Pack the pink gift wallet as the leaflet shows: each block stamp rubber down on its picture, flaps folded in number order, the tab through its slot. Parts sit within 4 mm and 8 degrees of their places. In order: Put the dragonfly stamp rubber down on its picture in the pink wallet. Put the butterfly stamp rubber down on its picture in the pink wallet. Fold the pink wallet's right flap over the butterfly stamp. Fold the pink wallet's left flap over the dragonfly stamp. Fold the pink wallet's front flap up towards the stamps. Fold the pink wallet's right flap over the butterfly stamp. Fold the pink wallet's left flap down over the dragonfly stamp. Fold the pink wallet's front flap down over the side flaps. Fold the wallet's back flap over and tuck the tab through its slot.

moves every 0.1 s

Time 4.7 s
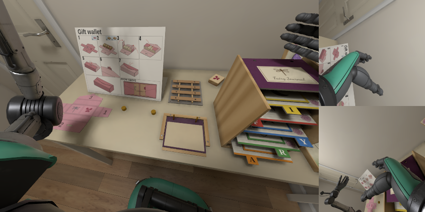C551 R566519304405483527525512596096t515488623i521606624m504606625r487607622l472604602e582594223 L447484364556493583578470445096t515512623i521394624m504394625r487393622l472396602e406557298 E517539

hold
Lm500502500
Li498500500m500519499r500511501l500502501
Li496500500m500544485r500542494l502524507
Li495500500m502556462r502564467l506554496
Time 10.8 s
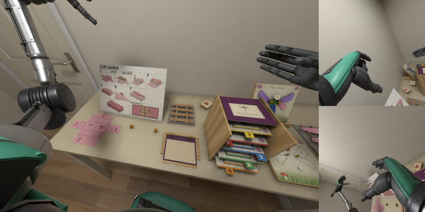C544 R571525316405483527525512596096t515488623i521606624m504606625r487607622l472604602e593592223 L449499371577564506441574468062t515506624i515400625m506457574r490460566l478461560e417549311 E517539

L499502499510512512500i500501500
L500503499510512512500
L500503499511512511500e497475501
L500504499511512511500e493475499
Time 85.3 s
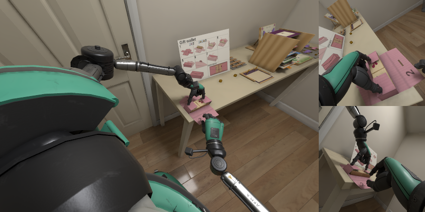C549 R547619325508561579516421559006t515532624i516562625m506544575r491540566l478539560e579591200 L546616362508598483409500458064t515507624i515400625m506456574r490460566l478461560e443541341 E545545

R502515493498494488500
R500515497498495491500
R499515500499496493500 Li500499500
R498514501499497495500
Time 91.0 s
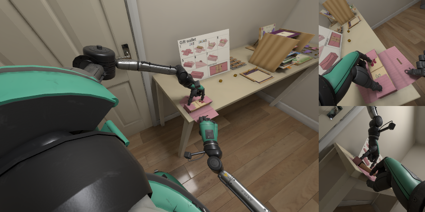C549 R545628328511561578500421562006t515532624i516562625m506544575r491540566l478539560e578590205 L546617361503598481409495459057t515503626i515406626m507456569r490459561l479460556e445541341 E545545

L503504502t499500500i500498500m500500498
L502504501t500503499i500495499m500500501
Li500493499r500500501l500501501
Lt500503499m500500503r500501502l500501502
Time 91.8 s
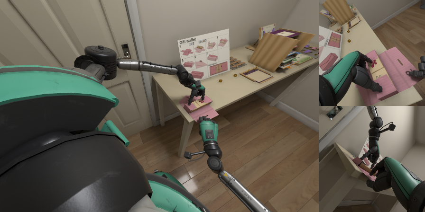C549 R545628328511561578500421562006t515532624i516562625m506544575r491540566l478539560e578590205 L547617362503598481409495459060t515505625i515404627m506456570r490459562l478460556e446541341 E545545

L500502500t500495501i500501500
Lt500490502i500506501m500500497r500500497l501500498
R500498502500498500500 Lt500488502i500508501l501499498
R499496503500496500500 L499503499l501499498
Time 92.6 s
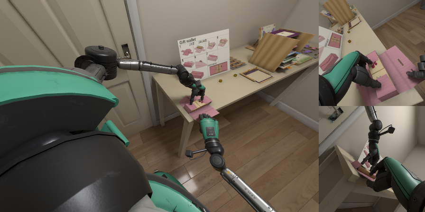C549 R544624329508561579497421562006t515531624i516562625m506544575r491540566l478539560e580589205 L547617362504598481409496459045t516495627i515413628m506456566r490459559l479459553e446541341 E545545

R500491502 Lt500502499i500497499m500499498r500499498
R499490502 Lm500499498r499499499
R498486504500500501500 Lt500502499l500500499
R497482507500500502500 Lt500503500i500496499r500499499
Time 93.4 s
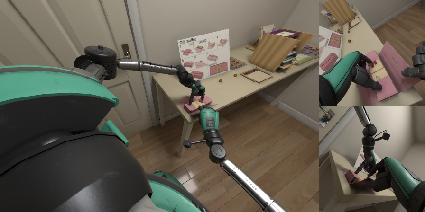C549 R542612335506561579506421561007t515530625i516562625m506544575r491540566l478539560e580588209 L547617362504598481409496459054t516502626i515409628m506456566r490458558l479459553e446541341 E545545

R495489515501507513500 Lt500495501i500501500m500500499r500500499l500499500
R496491515501507515500t500503499 Lt500497501i500499500l500499499
R496494514502508515500 Lt500501500i500497499r500499499l500500499
R496496514502508516500 Lt500504499i500496499m500500501r500500501l500501500
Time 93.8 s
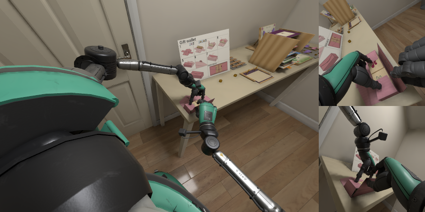C549 R540608341502560580528423558006t515532624i516562625m506544575r491540566l478539560e574591214 L547617362504598481409496459052t516499626i515408627m506456565r490458558l478459553e446541341 E545545

R495499513502508516500 Lt500503499i500497499m500500502l501501501
R496500513501508515500 L499503500t500499500i500499500m500500501
R497502510501508515500t501501500
R498503507502508516500e483504507 Lt499500500i500497499
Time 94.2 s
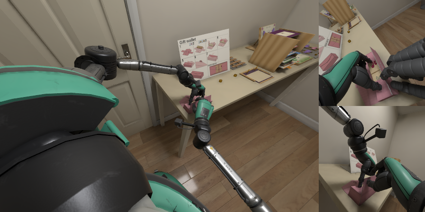C549 R539608345499559581547429552005t514533624i516562625m506544575r491540566l478539560e565594218 L547617362504598481409495459054t516501626i515408628m506456566r490458559l479460553e446541341 E545545

R500506504502508516500 Lt500502500i500496499m500500501
R501507503501508514500t502499501 Lt500503500r500500501l500500501
R502509502501507513500 L500504499i500495499m500501502
R501509501501507512500t501497501 Lt500499500i500498499
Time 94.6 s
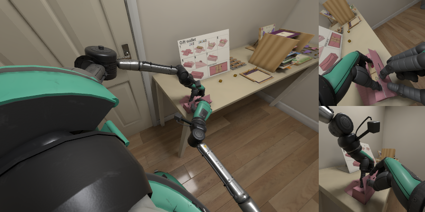C549 R539610347495556583568441543003t516534624i516562625m506544575r491540566l478539560e559596219 L547617362504598481409495459056t515502626i515407627m506456567r490458560l479460554e446541341 E545545

R501510500501505510500 Lt500493501i500504501m500500499r500500499
R501508500501504507500t499496500 Lt500490501i500509501m500499498r500500498l500499498
R502507500500503504500 Lt500494501i500506501m500500497r500499497
Rt498495501 Lt500499500i500502500m500500497
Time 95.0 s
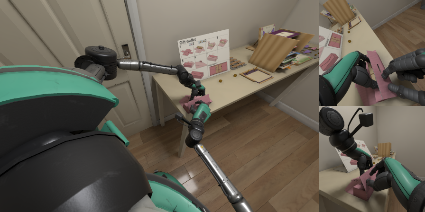C549 R539613347494554584577449538004t517534624i516562625m506544575r491540566l478539560e555597219 L547617362504598481409496459048t515495627i515408627m506456566r490458558l478459553e446541341 E545545

R500501501500500501500t498495501 Lt500505499i501498500
Lt500507499i501497500m500500501r500500501
Rt498495501 Lt500507499i501496499m500500503r500501502l501501501
Rt498494501 Lt499507499i500496499m500500504r500501503l501501502
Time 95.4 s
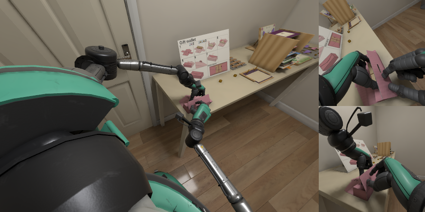C549 R539613347494554584578450538004t516533624i516562625m506544575r491540566l478539560e555597219 L547617362504598481409495459053t516500626i515406627m506456565r490458558l478459553e446541341 E545545

R499502501500501499500 L499504500t499502499i500498499m500500503r500501503l501501503
R498502501500503499500t498494501 L498503501t500496500i500502500m500500501r500500501l500500501
R497503502499503500500 L497503503t500492501i500505501m500500498r499500498l500499499
R497503503499503500500t498494501 L497503505t500493501m500500497
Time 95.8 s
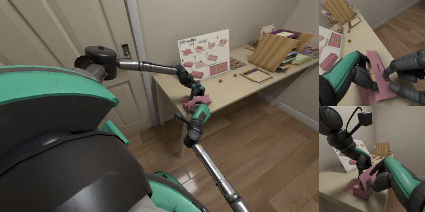C549 R539613347496554584578449536006t515531624i516562625m506544575r491540566l478539560e554597220 L547617362504598481409495459052t515499626i515409628m506456568r490458560l479459554e446541341 E545545

R498504502t498495501e500498506 L495499507500500499500t500499501i500499500m500500497r500499497l500499498
R498504502e504497506 L494495509501499499500t500503500i500498499
R499503502t500499501e506496506 L493492513t500505499i499495499m500500502r500500501l501501501
R499503502t501503500e504496505 L494491516500500500500t500504499i500493499m500500509r500502508l501502507
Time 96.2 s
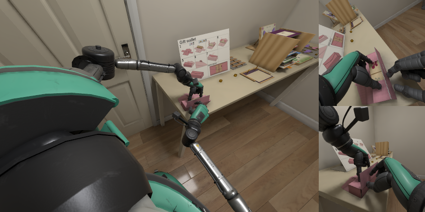C549 R538615347498555584579449535011t513526625i516562625m506544575r491540566l478539560e554596221 L545615366505598482409497458051t515499626i516409628m507456565r490458558l478459553e444541341 E545545

R499504501t502505499e502497503 L494492516499500500500t500498500i500498500m500500507r500502506l501502505
R499503500 L497493513499500501500t500491501i500507501m500500501r500500501l500500501
L502493509498499503500t500489501i500509501r500500497
L509492506497499505500i500507501
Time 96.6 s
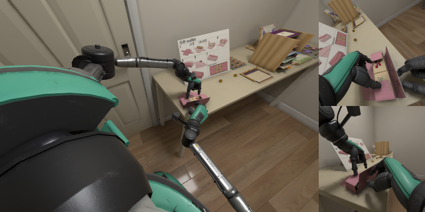C549 R538616347498555584579449535006t515531624i516562625m506544575r491540566l478539560e555596222 L544613371503598480409494458045t515494627i515412628m507456570r490459562l479460556e445540341 E545545

L515491506497500506500t500508498i500492498m500500505r500501504l500501504
L519491506496500507500m500500505l500501504
L520493506496499508500t500503499i500498499m500500502r500500502l501500501
L520494504496499508500t500496500i500505500m500500497r500500497l501500497
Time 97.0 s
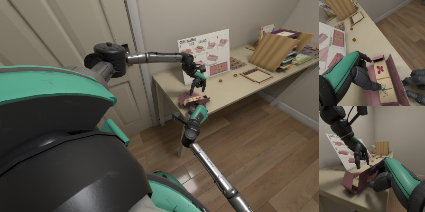C549 R538616347498555584579449535006t515531624i516562625m506544575r491540566l478539560e555596222 L550609373494596474411484458053t515500625i515406626m507456573r490460565l478461559e456540342 E545545

R500500500 L519496503497500507500t500489501i500511501r500500497l501499497
L520498500497500507500t500495500i500505500m500500497r500500497l501500498
L520501497497499507500t500492500i500507500m500500497r500500497l500500498
L520503494497499506500t500499499i500501499m500500497l500500498
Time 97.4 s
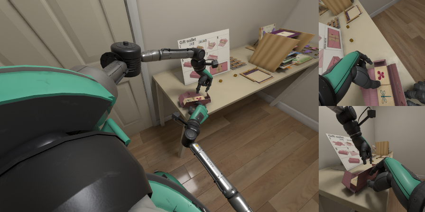C549 R538616347498555584579449535006t515531624i516562625m506544575r491540566l478539560e555596222 L558608373485594469413473459039t515490626i515416627m507456569r490460561l479460556e470540341 E545545

L517506493497499505500t500493499i500506499m500500497r500500497l500500498
L514508493498500503500t500493499i500507499m500500497r500499497l500499498
L510512493t500509499i500490498m500500506r500500507l500501502
L507514493i500485499m500500506r499498506l500501503
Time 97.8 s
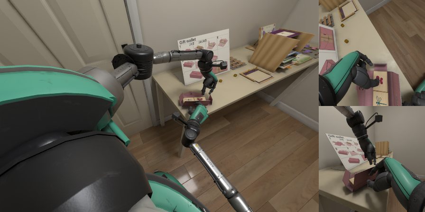C549 R538616347498555584579449535006t515531624i516562625m506544575r491540566l478539560e555596222 L563612370481592466415467460031t515485625i515421626m507457567r491460559l479460553e479542339 E545545

L505515493i500484499m500500506r500500507
L503512495i500496500m500500503r500500502l500500502e504502499
L501507497i500502500l500500502
Lr500500501
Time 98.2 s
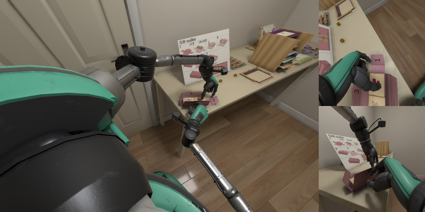C549 R538616347498555584579449535006t515531624i516562625m506544575r491540566l478539560e555596222 L565616368481592466415467459050t516497624i515406625m507457573r490460565l478461557e481543338 E545545

Li500503500l500500502
Li500503500
hold
Li500503501
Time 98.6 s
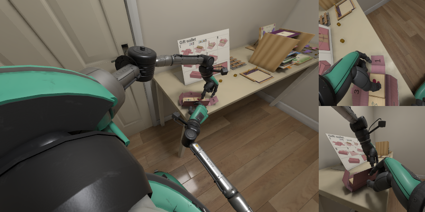C549 R538616347498555584579449535006t515531624i516562625m506544575r491540566l478539560e555596222 L565616368481592466415467459049t515497624i515409625m507457574r490459566l478461559e481543338 E545545

Li500502501
hold
R499499494 L498501499500501501500
R497497487 L496502498499502502500
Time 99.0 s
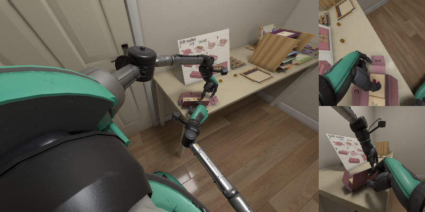C549 R538616347498555584579449535006t515531624i516562625m506544575r491540566l478539560e555596222 L565616368481592466415467459049t516497624i515410626m507457574r490459566l478461559e481543338 E545545

R495494482 L493503495499503502500
R494492482 L491503494499504502500
R493486488500500499500 L490503493499504502500i500499499
R493479497498500497500 L491503493498504503500
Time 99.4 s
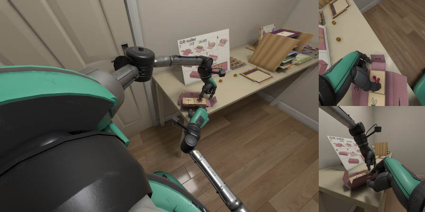C549 R535613340498555584579449535006t515531624i516562625m506544575r491540566l478539560e556598216 L561618366476591466414464464049t516497624i515411626m507457574r490459566l478461559e479544339 E545545

R494475503497500495500e502496508 L493504493498504503500
R495475505497500494500 L494505494499504502500i500499500
R495482511498500496500 L495505495
R496491519e497491520 L496505496
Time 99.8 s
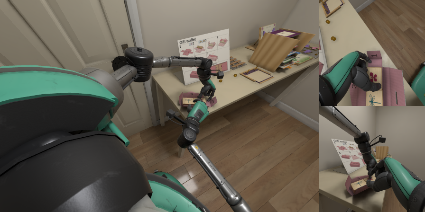C549 R533604342502558582575446537006t515531624i516562625m506544575r491540566l478539560e556596220 L559619364472590466413462469049t516497624i515409625m507457574r490459566l478461559e478544339 E545545

R497497526e500486527 L497506497499500501500
R499499528e503482529 Li501501501
R500500521e502486521
R501500510
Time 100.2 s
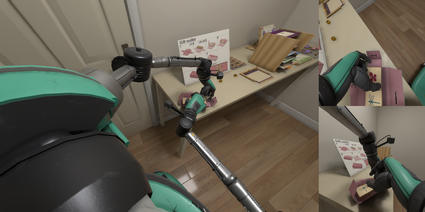C549 R533603352502558581575445537006t515531624i516562625m506544575r491540566l478539560e556590231 L559619363473590466413463469049t515497624i514409625m507457574r490459566l478461559e477544339 E545545

R500500502 L497506498i502501501
hold
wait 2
Li502501500
R501500501
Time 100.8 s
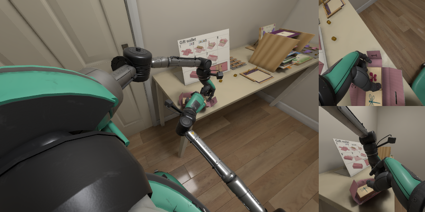C549 R533603353502558581575445537006t515531624i516562625m506544575r491540566l478539560e556590231 L559619364474590467413463468049t515497624i515409626m507457574r490459566l478461559e477544339 E545545

hold
hold
hold
R499505498
R498511496e504499499
